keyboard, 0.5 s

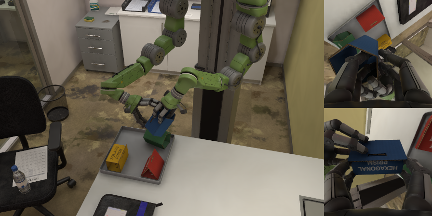R -65 982 1106, 83 50 -25, -53 84 -7, 113, tips 19 -66 147, 18 63 148, -18 64 148, -18 -65 147. L -36 955 1059, -52 85 -7, -61 -43 -66, 1, tips 19 7 146, 18 -10 147, -18 -9 146, -18 9 147. Base. Camera 1250, -2 64 76, 100 2 0

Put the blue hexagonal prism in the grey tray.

R> x15 L> z15 thumb 0 8 1 index 0 -9 0 middle 0 -9 1 ring 0 7 0
